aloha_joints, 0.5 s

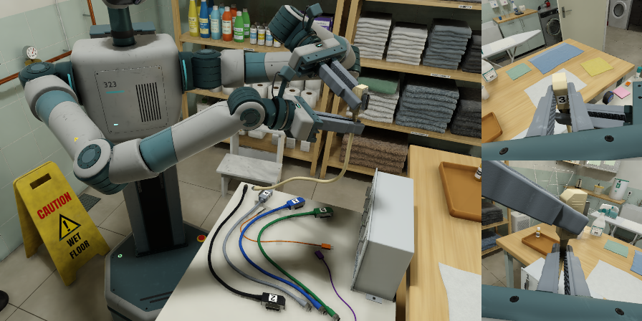R joints 82 -18 -62 71 -107 40 -4, 568 475 427, 11 96 -25, 99 -10 4, 8. L joints 95 74 -54 135 54 -100 -116, 567 469 490, 86 32 -40, 34 -94 -1, 19. Torso joints 704. Camera 1144 30 821, -77 24 -59, 29 96 1
[1.653, 1.300, -0.934, 2.351, 0.944, -1.737, -2.020, 0.15, 1.429, -0.318, -1.078, 1.236, -1.876, 0.703, -0.066, 0.06, 0.704]

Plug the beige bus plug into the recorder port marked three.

[1.653, 1.299, -0.934, 2.351, 0.945, -1.737, -2.020, 0.00, 1.430, -0.318, -1.078, 1.235, -1.875, 0.704, -0.065, 0.00, 0.704]
